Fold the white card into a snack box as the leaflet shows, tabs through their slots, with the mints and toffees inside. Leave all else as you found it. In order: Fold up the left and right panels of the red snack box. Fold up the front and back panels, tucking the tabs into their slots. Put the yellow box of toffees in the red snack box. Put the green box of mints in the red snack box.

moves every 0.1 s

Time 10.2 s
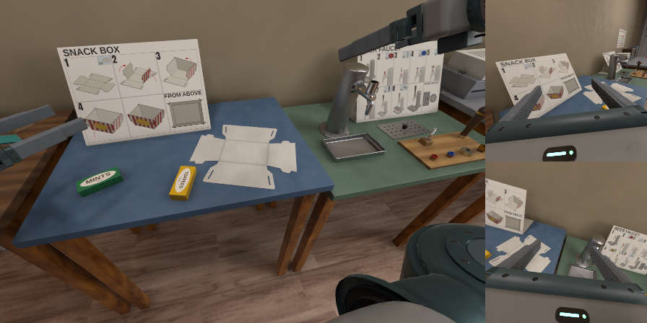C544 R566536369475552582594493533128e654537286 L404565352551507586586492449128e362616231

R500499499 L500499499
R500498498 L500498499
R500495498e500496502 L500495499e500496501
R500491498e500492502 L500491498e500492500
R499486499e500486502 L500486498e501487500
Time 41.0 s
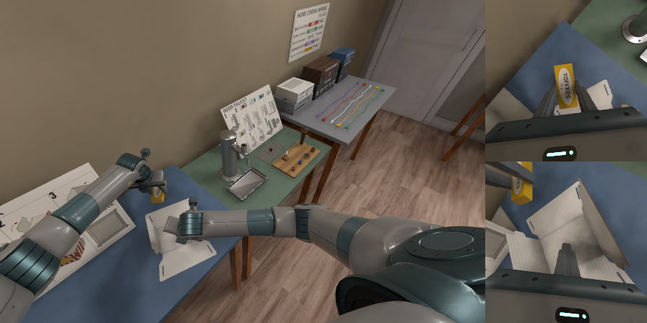C544 R439696351461585535590544493000e550638328 L413682391496593536599499512043e399607285

L507527523501504501500
L505516512
hold
hold
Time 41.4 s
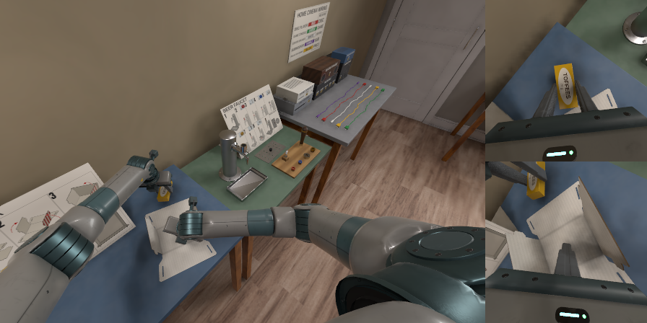C544 R439696350461585535589544493000e550638328 L415690399497593537600500507043e410605291

hold
hold
hold
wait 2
L500498497
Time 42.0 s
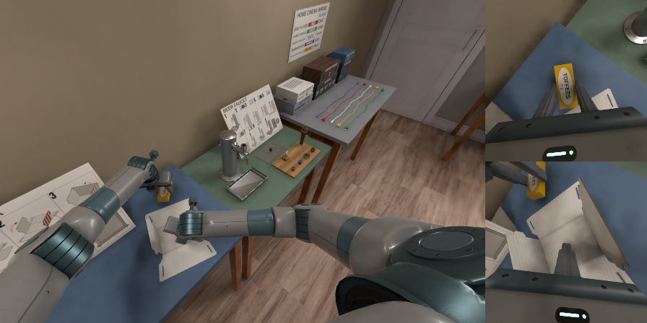C544 R439696351461585535590544493000e550638328 L415691399497593537600500508043e411606291

hold
hold
hold
L500505498
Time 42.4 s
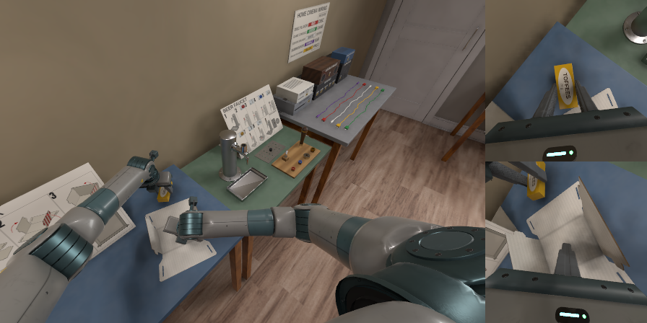C544 R439696351461585535590544493000e550638328 L415691399497593537600500508043e410606291

L500511497
L501514497
L501512497
L502507496
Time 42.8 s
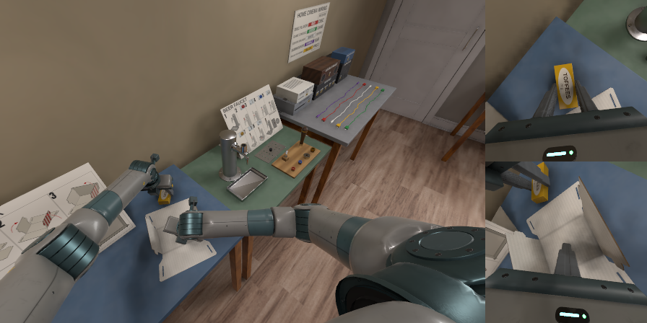C544 R439696351461585535590544493000e550638328 L415695398497593537600500507043e413607291

L503502493
L503501491
L503501491
L502501493
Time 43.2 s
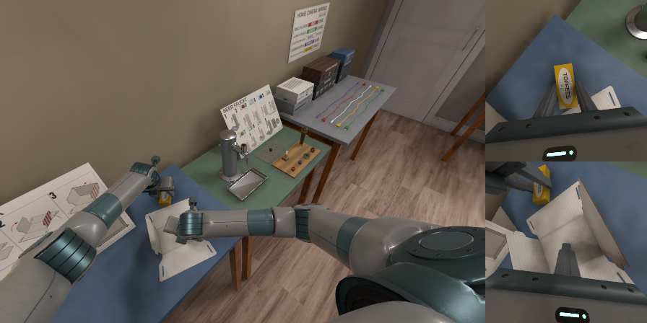C544 R439696351461585535590544493000e550638328 L416696397497593538600500508043e411608290

L502500494
L502497494
L502492494
L502485494
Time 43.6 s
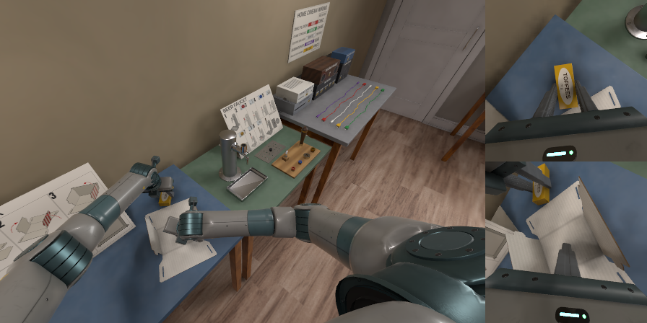C544 R439696350461585535590544493000e550638328 L416695396496592538600501508043e409609288

L503479492
L505474489
L507473486
L509473483
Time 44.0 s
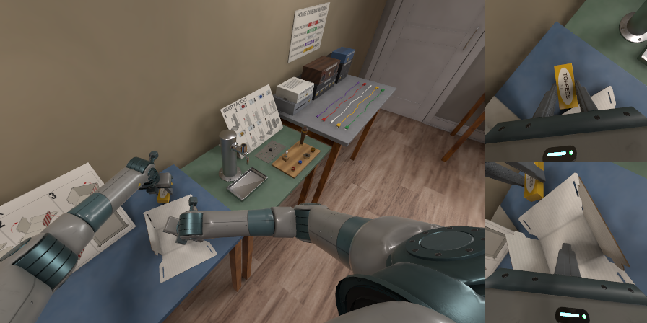C544 R439696350461585535590544493000e550638328 L417687394496592538600501508043e403608286

L510476480
L511480478
L510482479
L509486481
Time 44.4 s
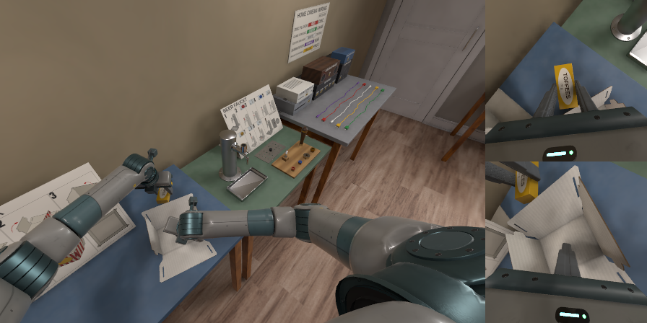C544 R439696350461585535590544493000e550638328 L420679388497593538600500508043e395608282

L508491483
L508494485
L507496487
L506498488
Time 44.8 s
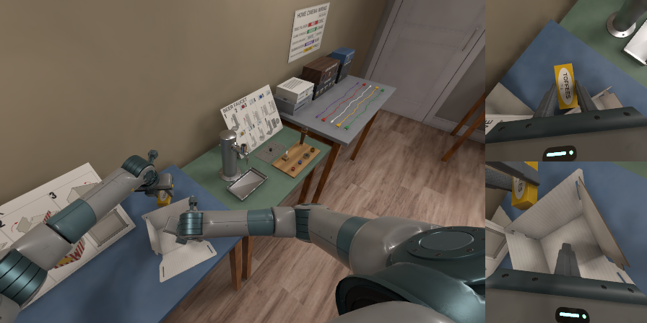C544 R439696350461585535590544493000e550638328 L423677383497593537600500508043e392609279

L505499490
L505500491
L504500491
hold
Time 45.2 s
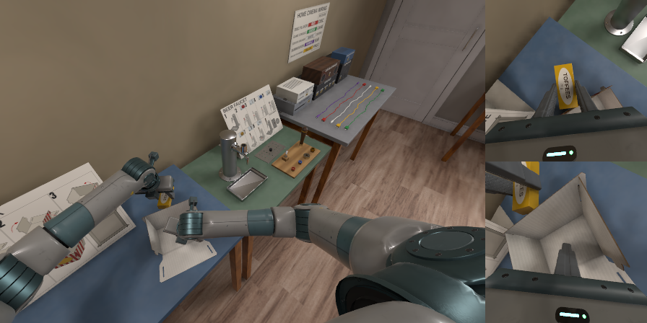C544 R439696350461585535590544493000e550638328 L424676380497593537600500508043e390609278

hold
L499501502
L496500506
L491493505
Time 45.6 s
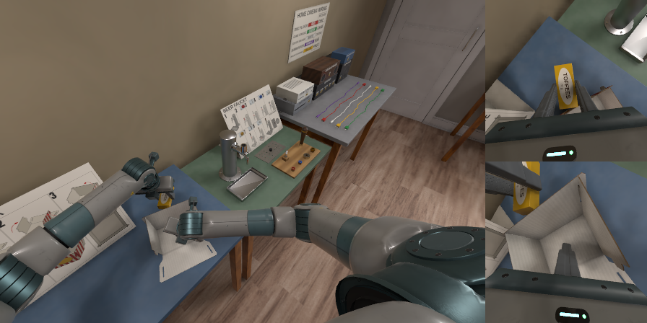C544 R439696350461585535590544493000e550638328 L424677381497593537600500507043e391609278

L487483499
L486473481
L487466464
L488462453
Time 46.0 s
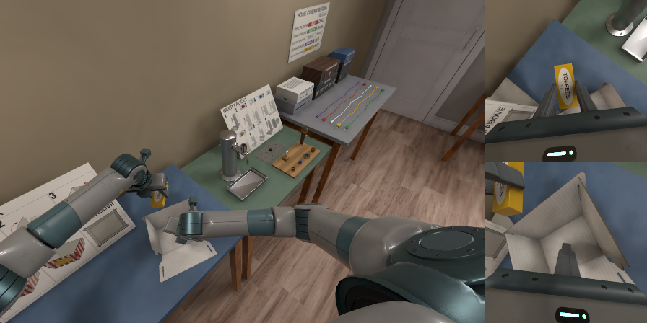C544 R439696350461585535590544493000e550638328 L420669376497593538600500508043e384607274

L488461449
L488461449
R501502500499500499500 L488462449
R501502500496499497500 L489465448
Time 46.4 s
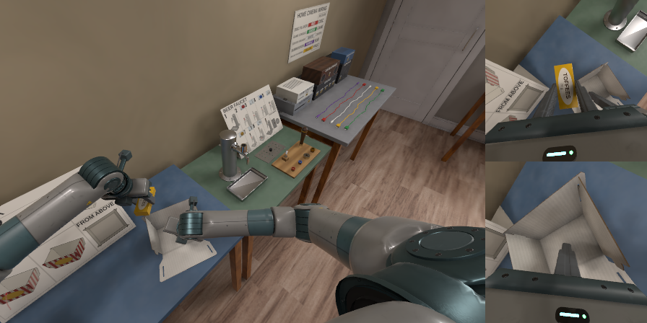C544 R439696351461585535590544493000e550638329 L416657361497592538600500508043e371604263

R501503500492497495500 L491470447
R501503500489495493500 L496480445
R501504500487495492500 L500491443
R501504500487495492500 L506503444
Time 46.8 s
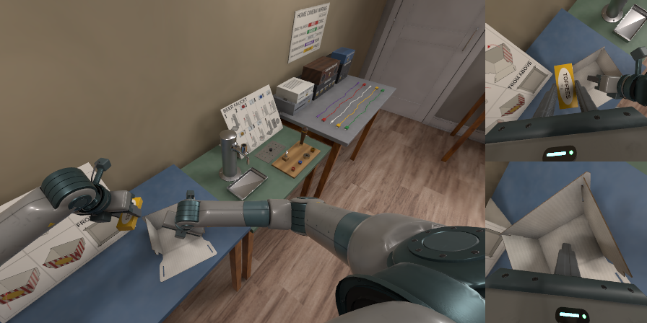C544 R439697351466591523593536492000e547634333 L413648340497592538600500507043e362602251

R501504499487495493500 L512512446
R501503499487496493500 L520520454
R502503499487496493500 L527524463
R502502500487496493500 L533528474
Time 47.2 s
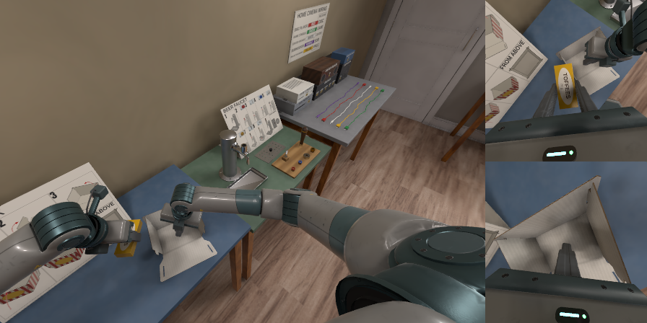C544 R439697351474596506596527492000e541630337 L419654323497593538600500508043e360607241

R502502500488497493500 L538530481
R502502499491498495500 L540532484
L541532485
L541532485
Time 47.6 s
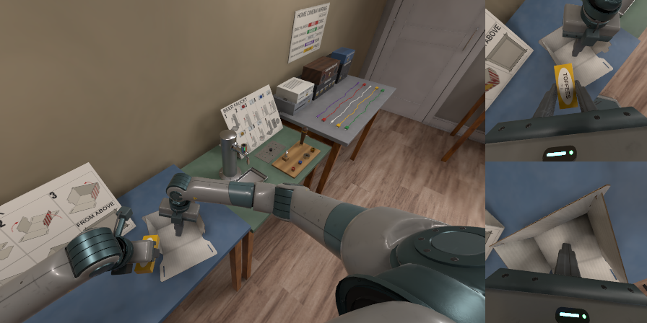C544 R439697351480598493598519491000e536627338 L432665317497593537600500508043e368617242

L541531485
L541531485
L541531485e527526502
L540532485e527525501
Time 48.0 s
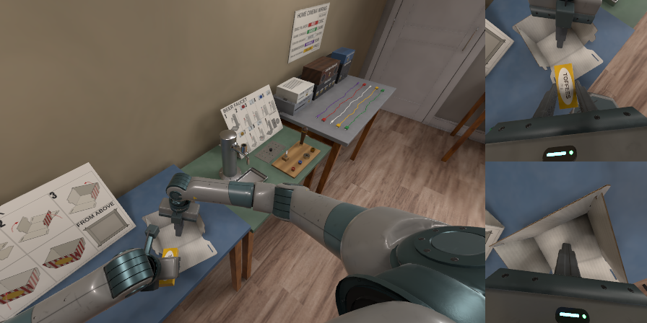C544 R439697351480598493598519492000e536627338 L446676312497593537600500508043e377628243

L540532485e528525500
L540532485e530525498
L538530486e529523497
L527520490e520515498
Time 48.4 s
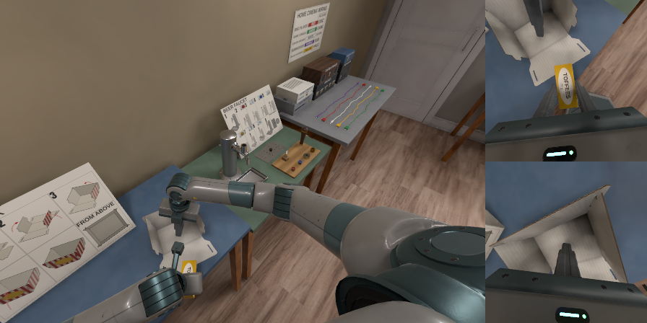C544 R439697351480598493598520492000e536627338 L458687307497593537600500508043e388637242

L514509494
hold
hold
hold
hold
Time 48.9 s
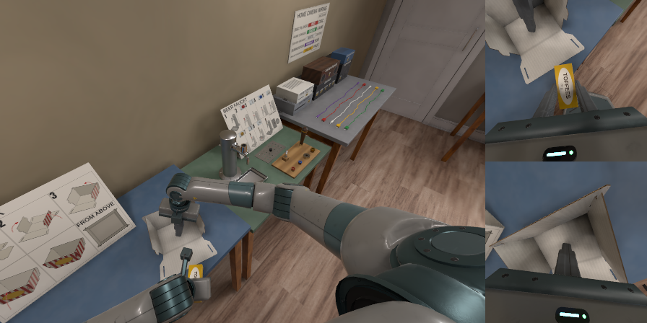C544 R439697351480598493598520492000e536627338 L463691305497593537600500507043e390639242

hold
L500500501
hold
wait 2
L502505500
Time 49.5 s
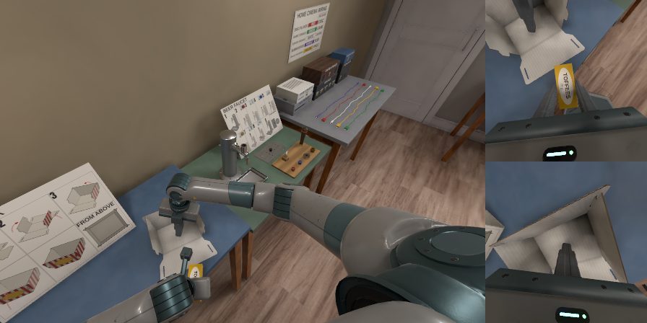C544 R439697351480598493598520492000e536627338 L463691306497593537600500507043e390638242

L503511501500499500500e500500502
L503514500e499498504
L501512501501499500500e496495506
L499507502e496495505
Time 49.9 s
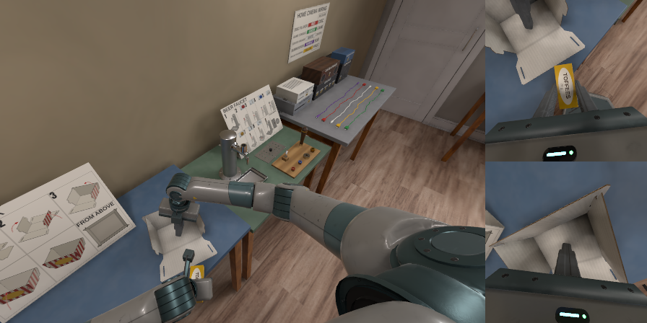C544 R439697351480598493598520492000e536627338 L464695306497593537600500508043e391638243

L498503504e496495504
L497501505
L497500506
hold
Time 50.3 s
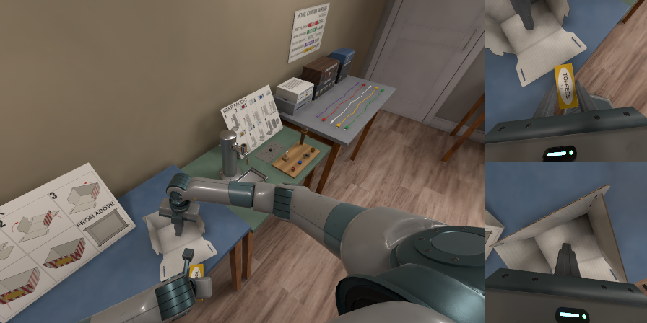C544 R439697351480598493598520492000e536627338 L463696308497593537600500509043e390637244

L499500503500500500500
L499496503
L498491503
L498484504
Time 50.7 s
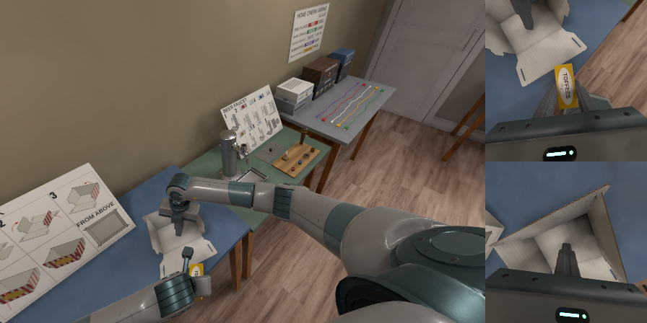C544 R439697351480598494598520492000e536627338 L462695308497593537600500509043e389636245

R501502498 L497478505
L496474508
L494472511
L493472514
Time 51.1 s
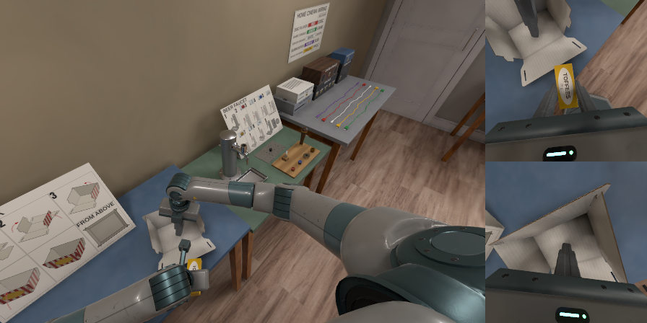C544 R439697352480598494598520492000e536627338 L462688309497593537600500509043e388634248

L491474517
L490478519
L489482520
L490487518
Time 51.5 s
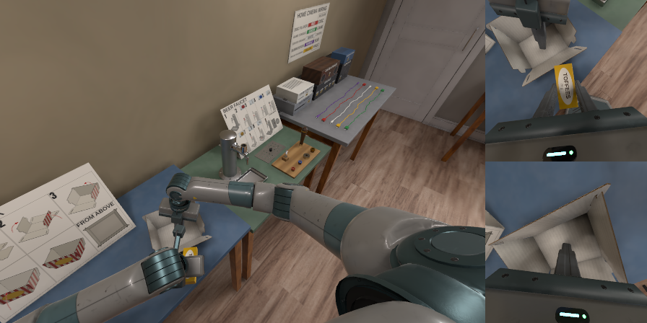C544 R439697351480598494598520492000e536627338 L459680315497593537600500509043e386630252

L492490516
L493494513
L494496512
L494498510
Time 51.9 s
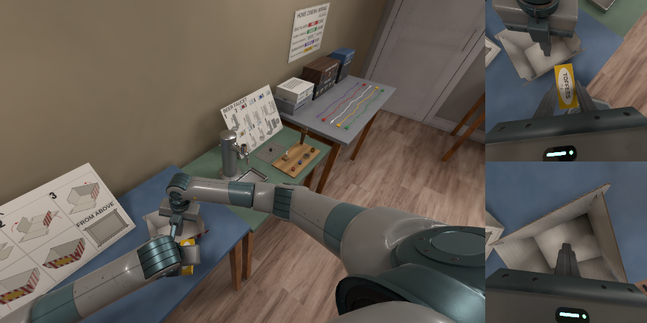C544 R439697351480598494598519492000e536627338 L455677321497593537600500509043e385627255

L495498509e496494505
L496499507e496494504
L496499507
hold
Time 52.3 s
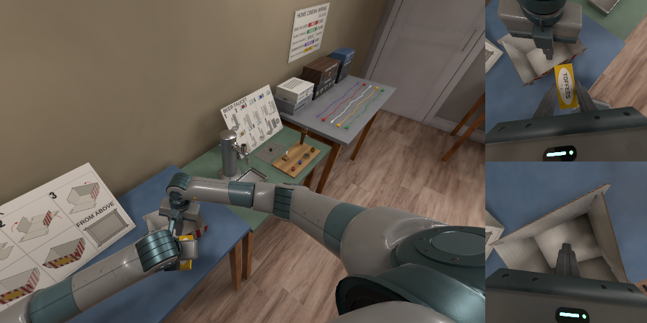C544 R439697352480598494598520492000e536627338 L454677324497593537600500508043e384626256

L499500502
L502500496
L505500490
L508498485
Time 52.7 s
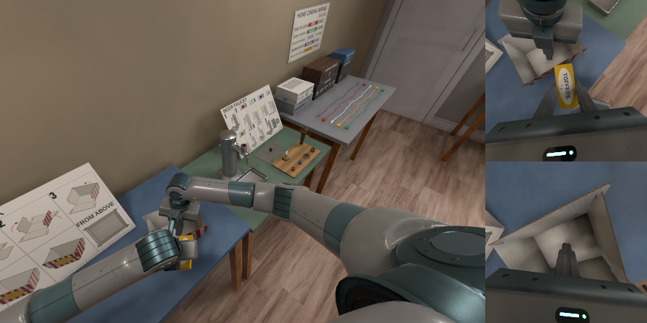C544 R439697351480598494598520492000e536627338 L454677324497593537600500509043e384626256

L509496483
L507496487
hold
hold
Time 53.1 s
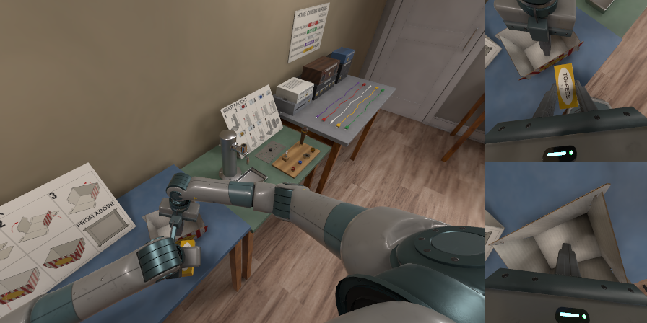C544 R439697351480598494598519492000e536627338 L456676319497593538600500509043e385627255

hold
hold
R501490497
R501478497 L500497499
R500461498 L498487498500502500500
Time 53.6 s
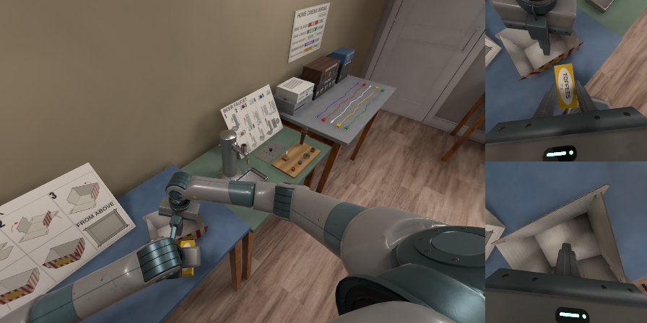C544 R439695351480598493598519492000e536626339 L457676319497593537600500509043e385627255

R501450499500499500510 L495477497500504500500
R505447500501498500509 L485477494500510500500
R511450501502496500529 L477484491500516500500
R520457502504493500500 L471491490500520500500
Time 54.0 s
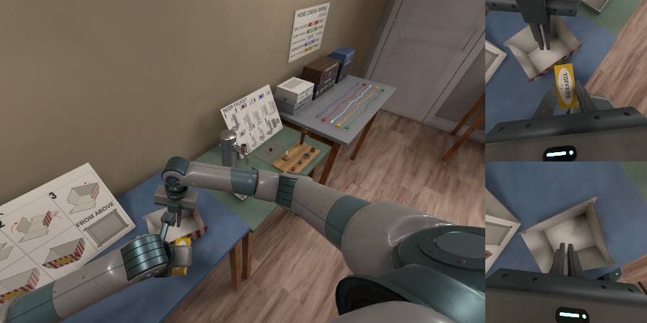C544 R441678351480598494598520494018e538620344 L452669317501593537600500498043e378622253

R528464503506490500539 L472493493500522500500
R539472504509487500500 L479493501500522500500
R547477505511484500515 L488492510500522500500
R552479504511482500500 L499491522500522500500e487474511
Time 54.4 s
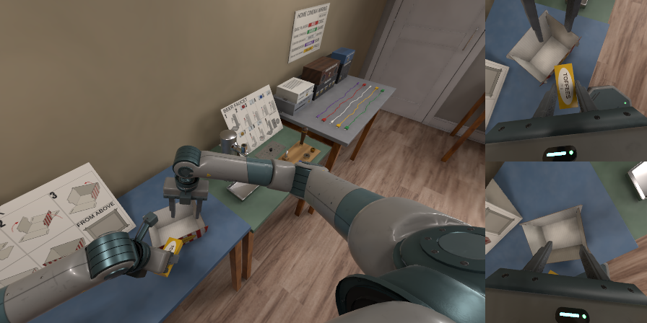C544 R451667353480598500598520507070e551615349 L445667317509593536597500475043e367613247

R552478503511482501500 L507491533500522500500
R550476501512482501500 L514491541500522500500
R546474498512482500500e548477507 L516491546500522500500
R536473492512482500500 L513494544501522500500
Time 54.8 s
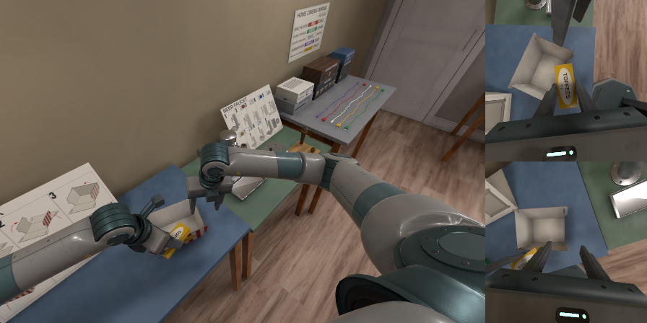C544 R470658353477597512592518534072e569609351 L447664331520593531585500447043e367605257

R524473486512482500503 L505497541501522499500
R507474479512481500500 L495502535501522499500
R492475474512481500500 L487505531501522500500
R479476469512482500500 L481511525501521500500
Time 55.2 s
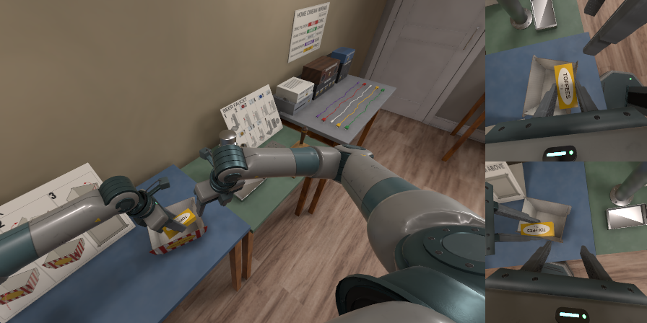C544 R475649347473594520582511557075e573604353 L447665344528593524567499426043e370599265

R474478468511483500500 L479515521501519500500
R480485476507488500500 L481520516501516500500
L485524512501512500500
L491530507500508500500
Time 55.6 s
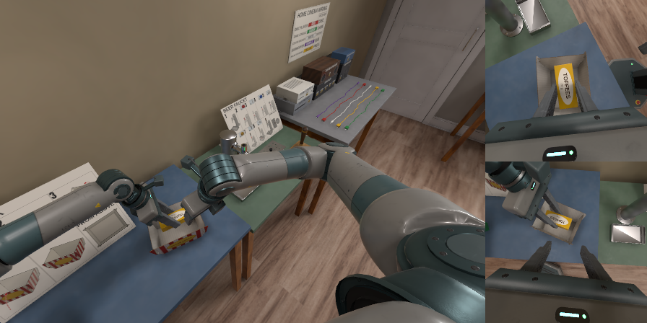C544 R468643339469592525572505570075e564604355 L441672351533593519550500413043e373599268

L496535503500505501500
R501499499 L499539500
L499538500
L500534499
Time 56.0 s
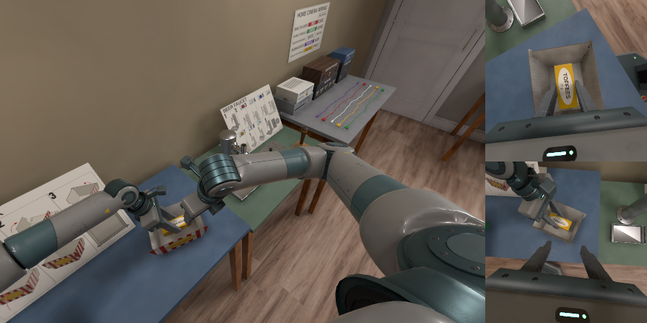C544 R468643339469592525572505570075e564604354 L439685352533593517546499411043e376605268

L500527499
L500521498
L500516499
L500509499
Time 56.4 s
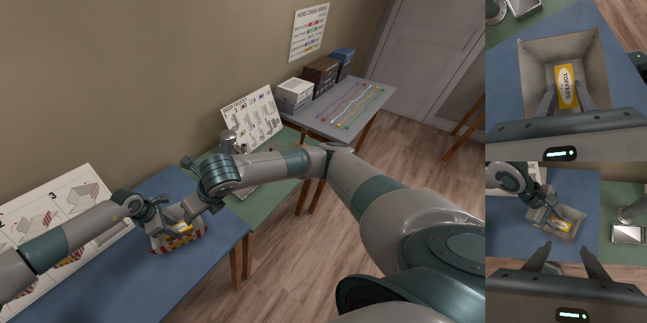C544 R468643339469592525572505570075e564604354 L439693352533593517546500411043e379609268

L500504499500500500514
L500500499
hold
hold
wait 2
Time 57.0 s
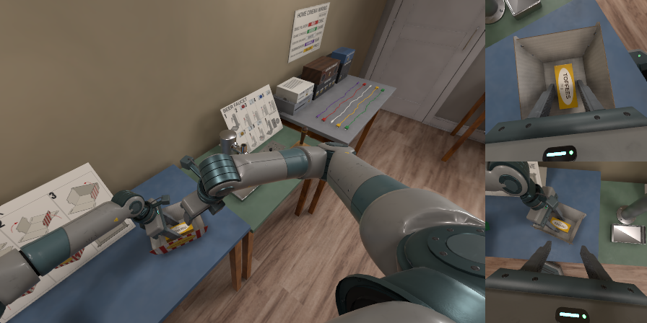C544 R468643339469592525572505570075e564604354 L439695352533593517546500411057e380610268

L500487499
L500474499
R500499498501500500500 L500459499
L500451498
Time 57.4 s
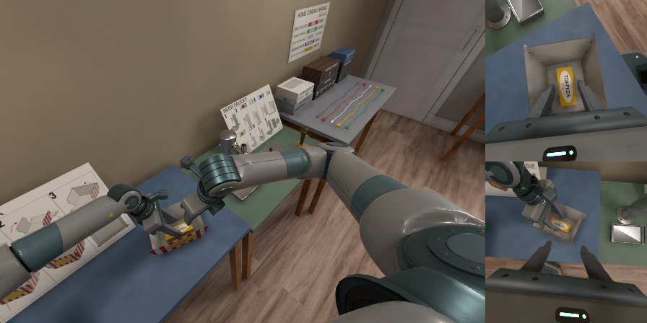C544 R468643339469592525572505570075e564604354 L439688352533593517546500411057e377607268

L497448494500499500500
L493452488500497499505
L486464477500495499500
R500499499 L478476467500492500509
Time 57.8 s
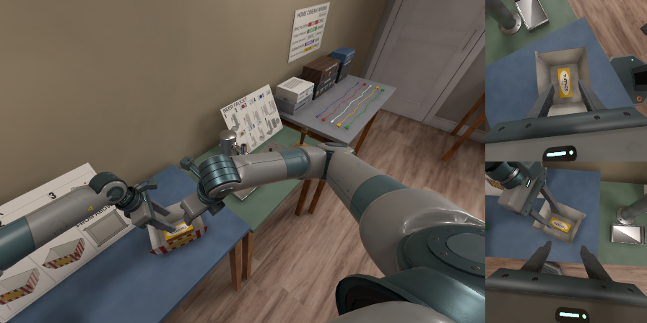C544 R468643339469592525572505570075e563604354 L436671347532593519550500413068e370599265

L470489456500490500500
L466496449500489500504
L464500446499488499500e467495444
L464502446499488499500e470494442
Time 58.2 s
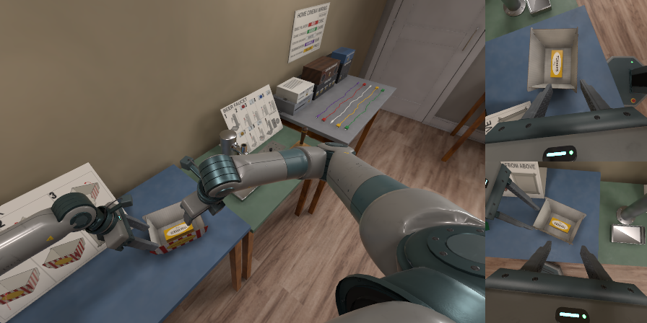C544 R468643339469592526572505570075e564604355 L424669331529593524562500421071e358597248

L463505446499488500500e474494441
L463507446500488500500e477494439
L463509447500488500500
L463511447500488500503
